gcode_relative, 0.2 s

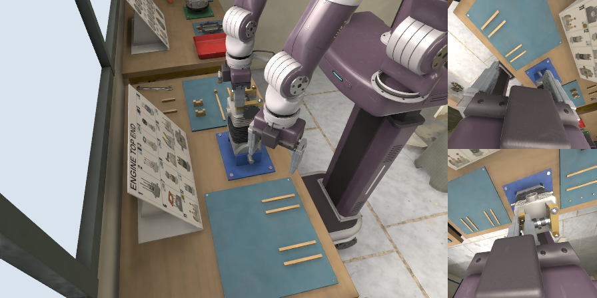R 422 33 270, 0 0 -100, -12 -99 0, 12. L 398 269 282, 0 0 -100, 70 -72 0, 94. Base. Camera 587 657 787, -12 -65 -75, -98 21 -2

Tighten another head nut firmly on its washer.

T1 G91 G1 X-0.4 Y0.3 Z-0.3 A0.0 B-0.4 C-23.0 S8.1
